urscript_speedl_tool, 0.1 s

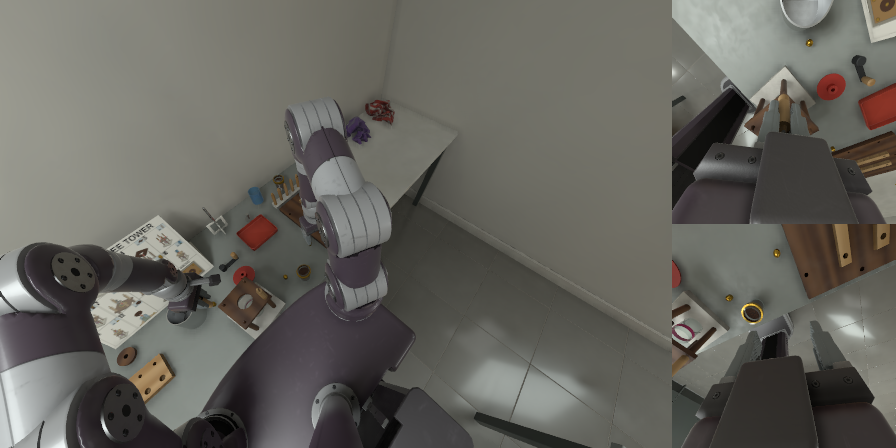R -66 725 404, -1 100 0, 83 1 56, 70. L -404 721 171, -1 100 0, -8 0 100, 17. Base. Head -48 58. Camera 965, 0 85 53, 100 0 0

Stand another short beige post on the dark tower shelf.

speedl(in_tool([0.000, 0.000, 0.000, 0.00, 0.00, 0.00]), a=5) # right
rq_move(64) # right
speedl(in_tool([-0.162, 0.151, -0.058, 0.00, 0.00, 0.00]), a=5) # left
rq_move(255) # left
set_base([0.000, 0.000, 0.00])
set_head([0.00, 0.00])
